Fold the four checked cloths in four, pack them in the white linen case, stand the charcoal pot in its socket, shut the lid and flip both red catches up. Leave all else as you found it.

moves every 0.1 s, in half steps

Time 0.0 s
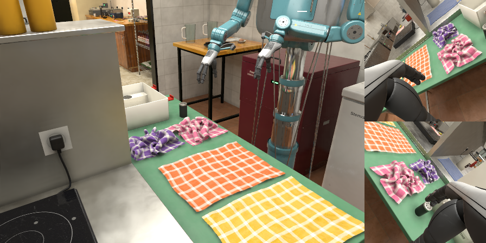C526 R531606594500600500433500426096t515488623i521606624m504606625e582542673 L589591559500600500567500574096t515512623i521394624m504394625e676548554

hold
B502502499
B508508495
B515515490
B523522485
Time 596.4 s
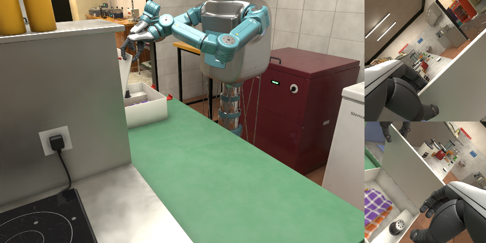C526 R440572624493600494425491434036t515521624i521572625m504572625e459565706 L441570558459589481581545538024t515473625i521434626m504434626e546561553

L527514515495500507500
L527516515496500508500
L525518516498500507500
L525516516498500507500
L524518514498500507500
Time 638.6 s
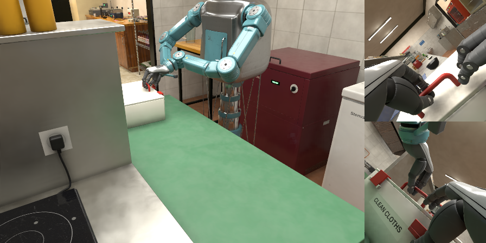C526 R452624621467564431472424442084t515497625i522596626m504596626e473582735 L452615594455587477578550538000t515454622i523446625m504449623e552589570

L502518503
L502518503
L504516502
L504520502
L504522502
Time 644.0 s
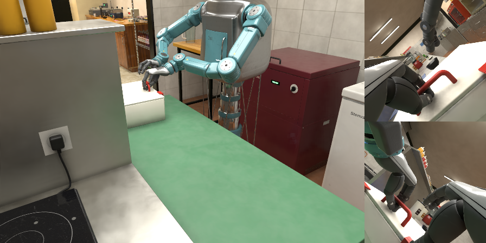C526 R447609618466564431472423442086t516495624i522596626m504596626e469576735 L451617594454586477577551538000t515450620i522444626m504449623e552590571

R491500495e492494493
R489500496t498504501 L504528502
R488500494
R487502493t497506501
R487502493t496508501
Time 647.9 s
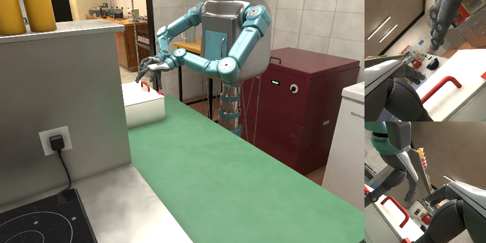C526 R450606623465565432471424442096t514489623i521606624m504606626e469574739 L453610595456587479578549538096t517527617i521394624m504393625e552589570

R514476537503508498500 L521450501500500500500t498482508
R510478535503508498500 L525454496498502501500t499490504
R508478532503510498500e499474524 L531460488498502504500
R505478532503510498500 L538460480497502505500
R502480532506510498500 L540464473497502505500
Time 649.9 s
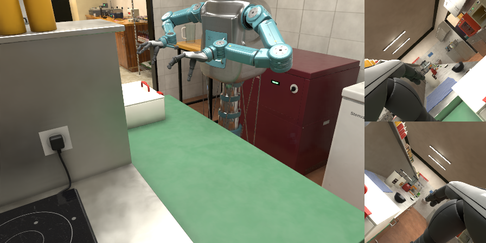C526 R445592660451575456444434449096t515488623i521606624m504606626e477553764 L496589563442578476572563531096t515513623i521394624m504393625e601570541

R489498524503506498500 L530500471498500501500
hold
hold
hold
hold
hold
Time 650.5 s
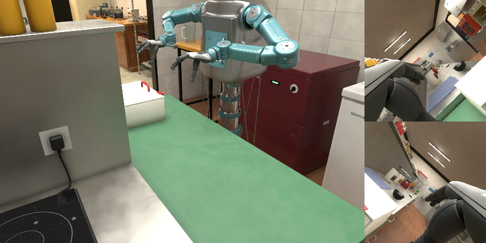C526 R444592662451576458443435449096t515488623i521606624m504606626e478551765 L499589561442578476572563530096t515513623i521394624m504393625e607566540

hold
R501500502 L500500500
R503500500
hold
hold
hold
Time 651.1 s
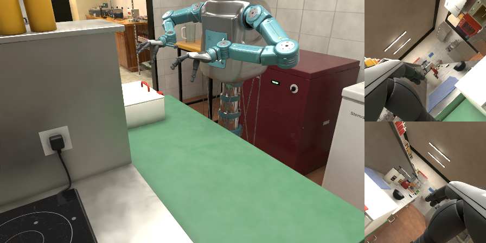C526 R444592662451576458443435449096t515488623i521606624m504606626e478551765 L499589561442578476572563530096t515513623i521394624m504393625e607566540

hold
hold
hold
hold
hold
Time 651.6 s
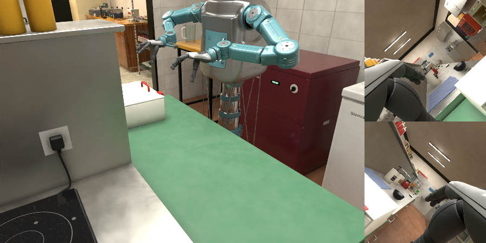C526 R444592662451576458443435449096t515488623i521606624m504606626e478551765 L499589560442578475572563530096t515513623i521394624m504393625e607566540

done
